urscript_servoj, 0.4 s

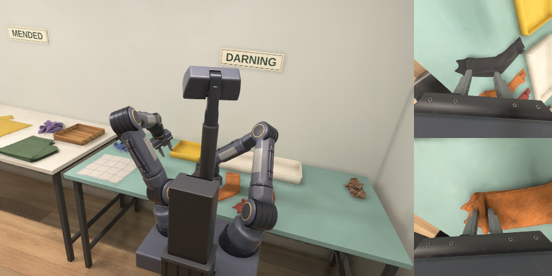R joints -26 51 20 105 -43 48 28, 357 64 16, 0 1 -100, 74 -67 0, 20. L joints -20 -9 -35 112 -9 51 39, 390 334 214, 39 -18 -91, 73 -54 42, 44. Torso joints 456. Base. Camera -789 -181 861, 89 22 -40, 28 -96 8
servoj([-0.4522, 0.8944, 0.3491, 1.8308, -0.7446, 0.8428, 0.4861]) # right
rq_move(209) # right
servoj([-0.3474, -0.1639, -0.6102, 1.9589, -0.1653, 0.8954, 0.6857]) # left
rq_move(154) # left
set_torso([0.456])
set_base([0.000, 0.000, 0.0000])

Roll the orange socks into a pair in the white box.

servoj([-0.4455, 0.8966, 0.3456, 1.8330, -0.7484, 0.8367, 0.4818]) # right
rq_move(223) # right
servoj([-0.3475, -0.1638, -0.6100, 1.9580, -0.1652, 0.8963, 0.6859]) # left
